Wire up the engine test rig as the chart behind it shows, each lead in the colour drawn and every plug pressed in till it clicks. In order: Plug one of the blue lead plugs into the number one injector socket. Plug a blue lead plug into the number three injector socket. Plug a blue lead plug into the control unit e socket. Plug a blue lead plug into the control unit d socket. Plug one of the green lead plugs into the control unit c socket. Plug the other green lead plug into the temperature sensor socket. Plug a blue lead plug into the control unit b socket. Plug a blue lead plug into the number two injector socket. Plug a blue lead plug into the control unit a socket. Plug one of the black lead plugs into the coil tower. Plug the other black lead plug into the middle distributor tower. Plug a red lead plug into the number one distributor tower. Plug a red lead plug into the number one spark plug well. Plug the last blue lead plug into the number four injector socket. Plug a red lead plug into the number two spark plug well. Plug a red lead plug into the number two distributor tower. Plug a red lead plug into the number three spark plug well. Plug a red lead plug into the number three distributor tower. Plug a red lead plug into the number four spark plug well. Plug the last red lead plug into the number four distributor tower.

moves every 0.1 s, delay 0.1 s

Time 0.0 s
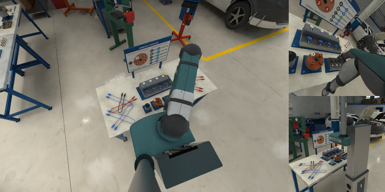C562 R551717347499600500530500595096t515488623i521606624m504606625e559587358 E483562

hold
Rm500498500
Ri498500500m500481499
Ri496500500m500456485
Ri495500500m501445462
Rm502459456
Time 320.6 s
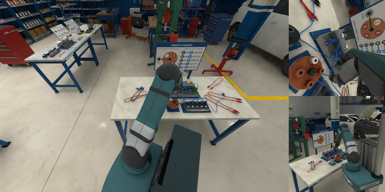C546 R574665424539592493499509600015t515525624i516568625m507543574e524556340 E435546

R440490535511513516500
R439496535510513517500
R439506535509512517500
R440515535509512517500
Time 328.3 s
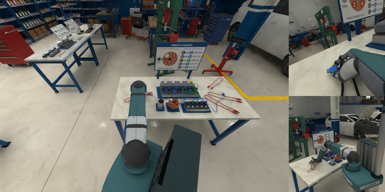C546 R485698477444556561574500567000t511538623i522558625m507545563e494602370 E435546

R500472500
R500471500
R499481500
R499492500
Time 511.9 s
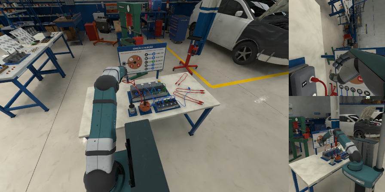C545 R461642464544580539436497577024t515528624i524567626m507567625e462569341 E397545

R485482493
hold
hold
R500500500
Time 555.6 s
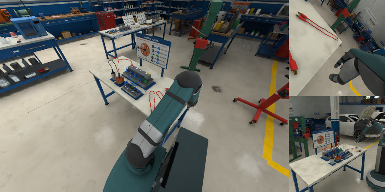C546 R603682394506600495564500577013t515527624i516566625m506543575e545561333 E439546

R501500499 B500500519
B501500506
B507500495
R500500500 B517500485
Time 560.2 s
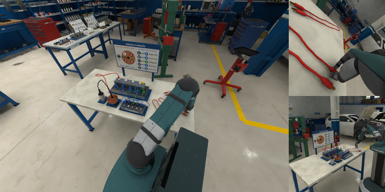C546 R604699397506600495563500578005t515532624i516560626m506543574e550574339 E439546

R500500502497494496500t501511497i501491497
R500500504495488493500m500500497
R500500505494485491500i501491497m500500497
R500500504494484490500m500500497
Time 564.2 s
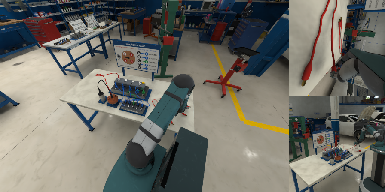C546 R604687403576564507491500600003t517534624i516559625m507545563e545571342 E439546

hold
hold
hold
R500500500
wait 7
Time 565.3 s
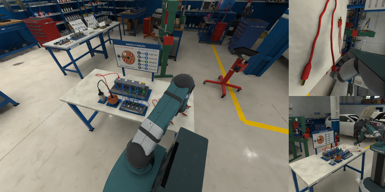C546 R604687403576564507491500600003t517534624i516559625m507545563e545571342 E439546

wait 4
R489495517503500504500t500515494
R478490533506499508500
R472487542508499510500
R471488543508500510500
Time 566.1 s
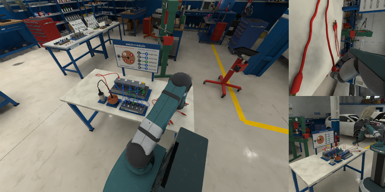C546 R597685413570570511491493599003t515534624i516559625m507545563e541570344 E439546

R470488543508500511500
R469487542507500511500
R467486540507500512500
R466485538507501513500
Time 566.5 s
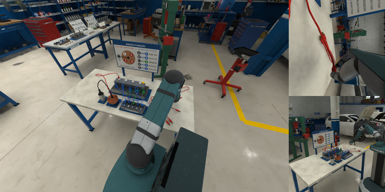C546 R585680430559579519494481598003t515534623i516559625m507545563e534569348 E439546

R464485536507502514500
R462484534507502514500
R460483532507502515500t503515495
R459481530507503515500
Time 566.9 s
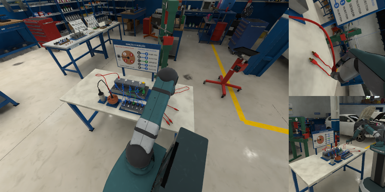C546 R570674445543587525502471596003t515534623i516559625m507545563e527568351 E439546

R459481529507503516500
R460482529506503516500
R460483528506503516500
R460482528506503516500
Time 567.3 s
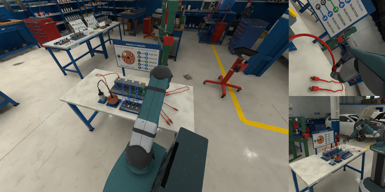C546 R555667455527591531512465593003t515534623i516559625m507545563e522566352 E439546

R458482527505503516500
R457484526504503516500
R455487524504502515500
R454489521504502514500
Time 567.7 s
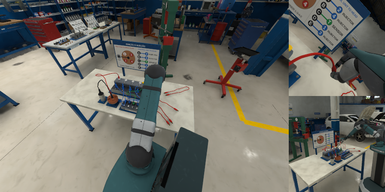C546 R536660467505593537526463589003t515534623i516558625m507545563e514566355 E439546

R452492517503501514500
R451494515502501514500
R449496513502500513500
R449497511502500512500t504515495i502485494
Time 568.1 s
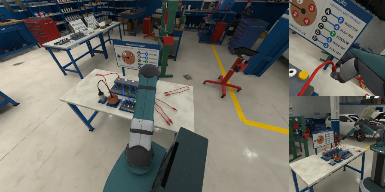C546 R515657474488591540534466588003t514534623i516558625m507545563e507567357 E439546

R449497509501500512500
R448497510501500512500
R448498510500499512500
R448498510500499512500
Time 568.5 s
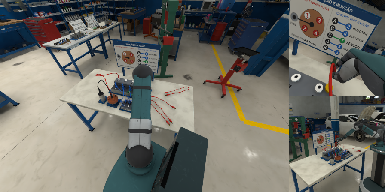C546 R497656478475588541538470587003t515533624i516558625m507545563e501569358 E439546

R449498510500500512500
R449497510500500512500
R449498510499500512500
R450498509499500511500
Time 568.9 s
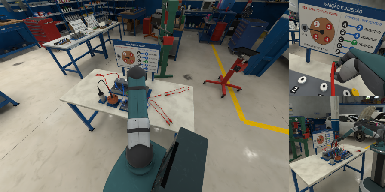C546 R473655483459582540543479588003t515533624i516558625m507545563e491574361 E439546

R454499508499500510500
R460498507499500509500
R470499506499500507500
R477499504500500505500
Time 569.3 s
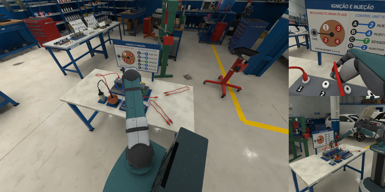C546 R458654486449577539545485588003t515533624i516558625m507545563e486577362 E439546

R487500502500500503500
hold
hold
hold
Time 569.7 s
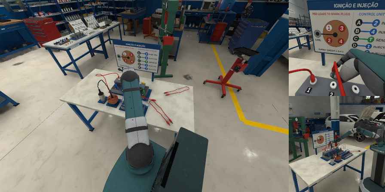C546 R453654486447575539546487588003t515533624i516558625m507545563e484580363 E439546

hold
hold
hold
hold
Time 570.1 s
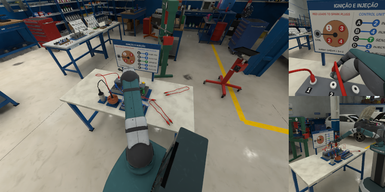C546 R453654486447575539546487588003t515533624i516558625m507545563e484580363 E439546

hold
hold
hold
hold
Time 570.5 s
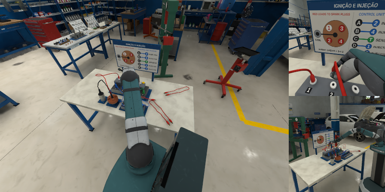C546 R453654486447575539546487588003t516533624i516558625m507545563e484580363 E439546

hold
hold
hold
hold
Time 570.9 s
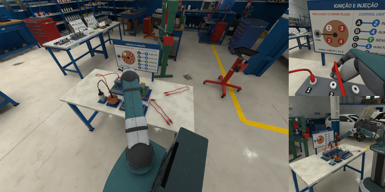C546 R453654486447575539546487588003t516533624i516558625m507545563e484580363 E439546

hold
hold
hold
hold
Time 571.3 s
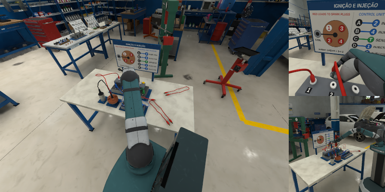C546 R453654486447575539546487588003t516533624i516558625m507545563e484580363 E439546

hold
hold
hold
hold
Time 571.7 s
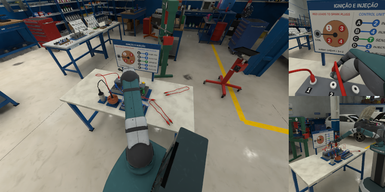C546 R453654486447575539546487588003t516533624i516558625m507545563e484580363 E439546

hold
hold
hold
hold
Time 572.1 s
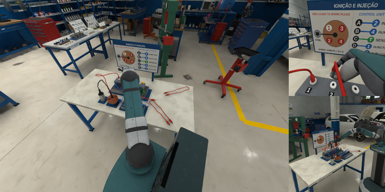C546 R453654486447575539546487588003t516533624i516558625m507545563e484580363 E439546

hold
hold
hold
hold
hold
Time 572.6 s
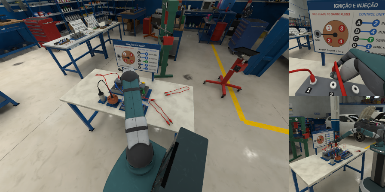C546 R453654486447575539546487588003t516533624i516558625m507545563e484580363 E439546

hold
hold
hold
hold
hold
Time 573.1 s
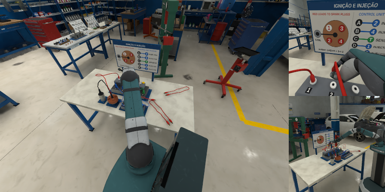C546 R453654486447575539546487588003t516533624i516558625m507545563e484580363 E439546

hold
hold
hold
hold
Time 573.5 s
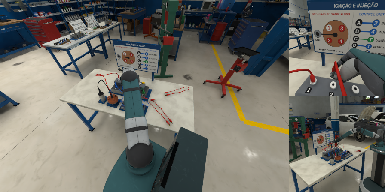C546 R453654486447575539546487588003t516533624i516558625m507545563e484580363 E439546

hold
hold
hold
hold
hold
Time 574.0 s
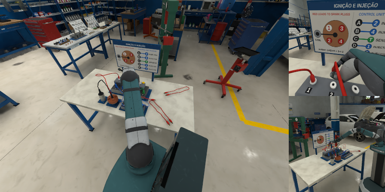C546 R453654486447575539546487588003t516533624i516558625m507545563e484580363 E439546

hold
hold
hold
hold
hold
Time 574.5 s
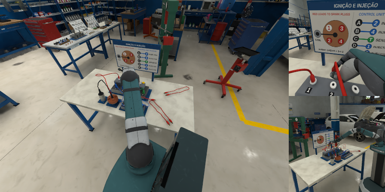C546 R453654486447575539546487588003t516533624i516558625m507545563e484580363 E439546

hold
hold
hold
hold
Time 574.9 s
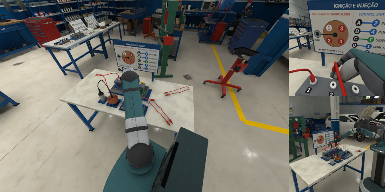C546 R453654486447575539546487588003t516533624i516558625m507545563e484580363 E439546

hold
hold
hold
hold
hold
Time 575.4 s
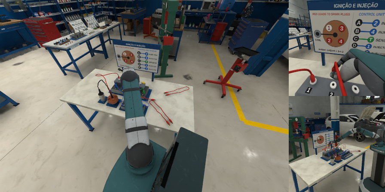C546 R453654486447575539546487588003t516533624i516558625m507545563e484580363 E439546

hold
hold
hold
hold
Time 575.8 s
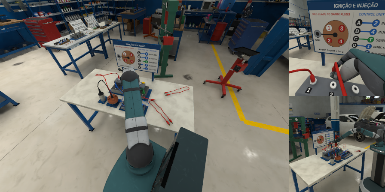C546 R453654486447575539546487588003t516533624i516558625m507545563e484580363 E439546

hold
hold
Rt503517494i502487495
hold
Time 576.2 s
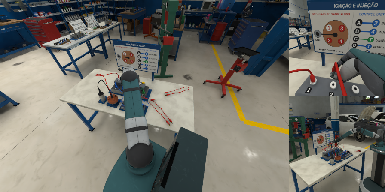C546 R453654486447575539546487588003t516533624i516558625m507545563e484580363 E439546

hold
hold
hold
hold
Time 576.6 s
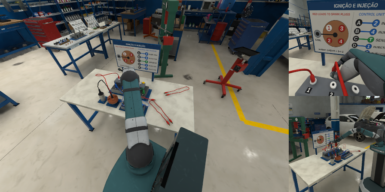C546 R453654486447575539546487588003t516534624i516558625m507545563e484580363 E439546

hold
hold
hold
hold
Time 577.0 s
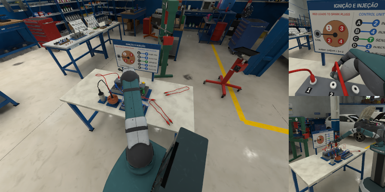C546 R453654486447575539546487588003t516534624i516558625m507545563e484580363 E439546

hold
hold
hold
hold
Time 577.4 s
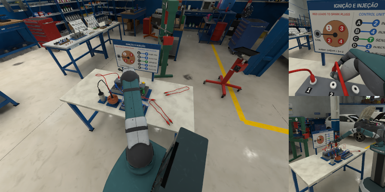C546 R453654486447575539546487588003t516534623i516559625m507545563e484580363 E439546

hold
hold
hold
hold
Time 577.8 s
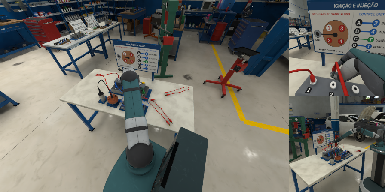C546 R453654486447575539546487588003t516534623i516559625m507545563e484580363 E439546

hold
hold
hold
hold
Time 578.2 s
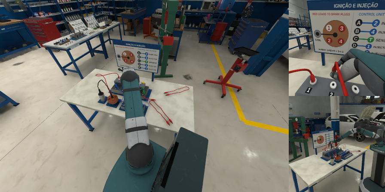C546 R453654486447575539546487588003t516534623i516559625m507545563e484580363 E439546

hold
hold
hold
hold
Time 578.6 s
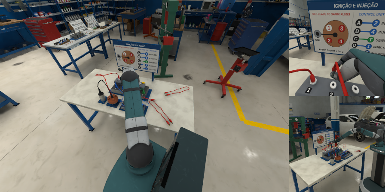C546 R453654486447575539546487588003t516534623i516559625m507545563e484580363 E439546

Rt502515495i502485495
hold
hold
hold
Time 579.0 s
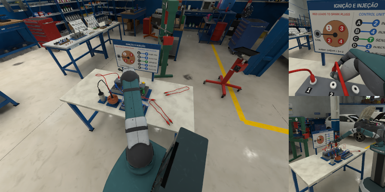C546 R453654486447575539546487588003t516534624i516559625m507545563e484580363 E439546

hold
hold
hold
hold
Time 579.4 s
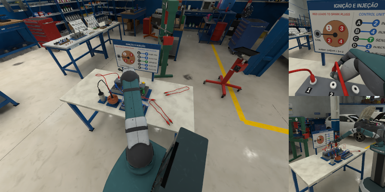C546 R453654486447575539546487588003t516534624i516558625m507545563e484580363 E439546

hold
hold
hold
hold
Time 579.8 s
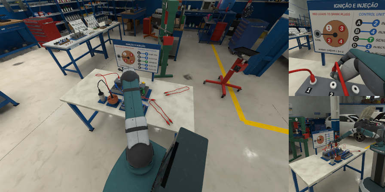C546 R453654486447575539546487588003t516534624i516558625m507545563e484580363 E439546

hold
hold
hold
hold
